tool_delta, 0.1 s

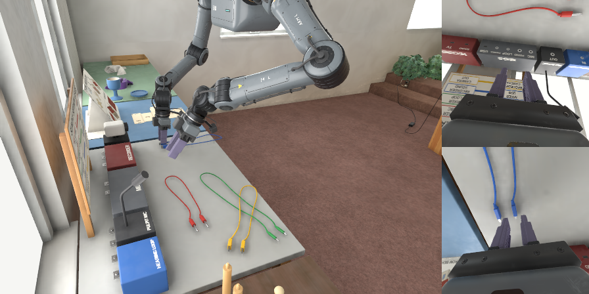R -269 649 1223, -8 100 -4, 44 0 -90, 25. L -152 479 821, -55 82 -17, 29 0 -96, 35. Base. Camera 699, 1 49 87, 100 -2 0

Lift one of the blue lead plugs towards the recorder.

R499500505 B500500500
